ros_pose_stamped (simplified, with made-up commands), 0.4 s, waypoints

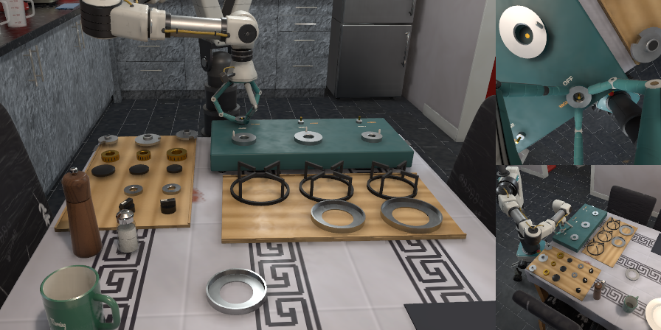R 396 -165 50, 0 1 -100, -99 17 0, 37, tips 0 -25 167, 22 12 167, -22 13 167. Base. Camera 1468 -867 549, -75 50 -44, 56 83 1
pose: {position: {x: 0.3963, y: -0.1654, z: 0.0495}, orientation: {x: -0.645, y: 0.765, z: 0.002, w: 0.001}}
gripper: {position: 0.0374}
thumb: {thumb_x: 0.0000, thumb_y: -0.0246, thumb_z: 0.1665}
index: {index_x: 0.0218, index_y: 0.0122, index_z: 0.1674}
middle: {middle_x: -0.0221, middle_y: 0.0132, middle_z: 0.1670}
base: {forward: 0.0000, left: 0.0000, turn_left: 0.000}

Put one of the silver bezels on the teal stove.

pose: {position: {x: 0.3963, y: -0.1659, z: 0.0388}, orientation: {x: -0.644, y: 0.765, z: 0.001, w: 0.002}}
gripper: {position: 0.0227}
thumb: {thumb_x: 0.0000, thumb_y: -0.0211, thumb_z: 0.1652}
index: {index_x: 0.0154, index_y: 0.0088, index_z: 0.1649}
middle: {middle_x: -0.0164, middle_y: 0.0107, middle_z: 0.1643}
